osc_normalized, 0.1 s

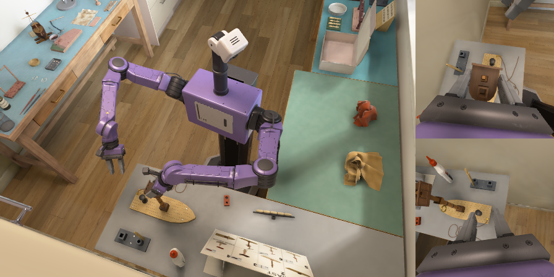R 553 -272 297, 49 30 -82, 52 -86 0, 38. L 545 -80 290, 28 -53 -80, -96 -22 -18, 60. Base. Camera 768 409 1380, -43 -31 -85, -49 87 -7

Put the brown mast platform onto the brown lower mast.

[0.000, 0.000, 0.000, 0.000, 0.000, 0.000, 0.19, -0.001, 0.000, -0.010, 0.016, 0.025, 0.000, 0.04, 0.000, 0.000, 0.000]
